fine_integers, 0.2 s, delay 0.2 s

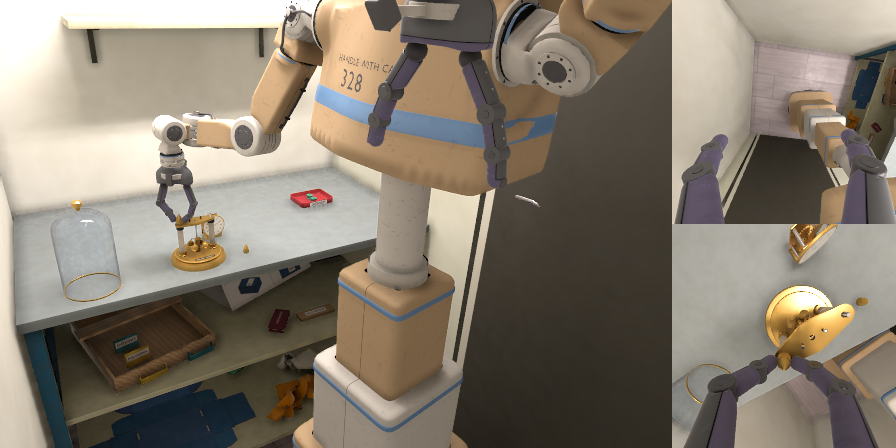R 222 -586 938, 0 0 -100, -72 69 0, 14, tips 0 -15 146, 0 15 147. L 332 307 1368, 0 0 -100, 0 -100 0, 126, tips 0 75 146, 0 -74 147. Base. Camera 705 601 1507, -60 -68 -43, -76 65 4
22202,-58623,93767,12341,-28856,-51,1371,0,-1539,14621,0,1491,14653,33183,30749,136820,-31412,-3,33,12610,0,7455,14602,0,-7401,14657,0,0,0

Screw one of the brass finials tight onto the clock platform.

22256,-58693,93731,6465,-30749,19,0,0,-239,14121,0,-208,13953,33209,30693,136828,-31413,-3,18,12610,0,7455,14602,0,-7401,14657,6,-3,3
